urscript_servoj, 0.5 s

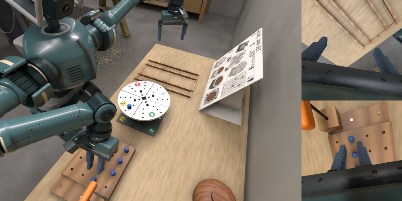R joints 129 52 -125 121 -84 99 -30, 379 -311 82, 0 -43 -90, -100 0 0, 25. L joints 149 65 -125 105 -64 104 158, 380 348 204, 0 1 -100, -84 -54 -1, 106. Torso joints 257. Base. Camera 592 -429 617, -24 62 -75, 91 41 5
servoj([2.2585, 0.9162, -2.1797, 2.1193, -1.4663, 1.7289, -0.5278]) # right
rq_move(196) # right
servoj([2.6004, 1.1324, -2.1788, 1.8326, -1.1087, 1.8119, 2.7633]) # left
rq_move(9) # left
set_torso([0.257])
set_base([0.000, 0.000, 0.0000])

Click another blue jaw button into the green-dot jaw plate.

servoj([2.1800, 0.9690, -2.2341, 2.1352, -1.5904, 1.6687, -0.5304]) # right
servoj([2.6005, 1.1329, -2.1791, 1.8336, -1.1094, 1.8120, 2.7639]) # left
set_base([0.000, 0.000, 0.0001])
